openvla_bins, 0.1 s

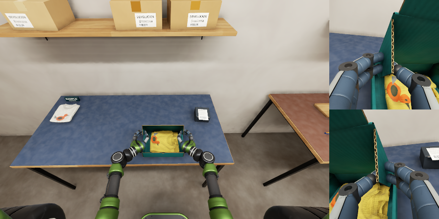R 122 153 912, -17 -59 79, 98 -7 16, 0, tips 0 -7 146, 12 8 147, -12 9 146. L -142 153 912, 17 -59 79, 98 8 -16, 0, tips 0 8 145, 12 -8 147, -12 -8 147. Base. Head 0 48. Camera 953, 0 -67 -74

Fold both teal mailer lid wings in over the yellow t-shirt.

129 133 130 137 129 129 0 128 128 128 128 128 128 128 128 128 128 133 129 136 128 128 0 128 128 128 128 128 128 128 128 128 128 128 128 128 128
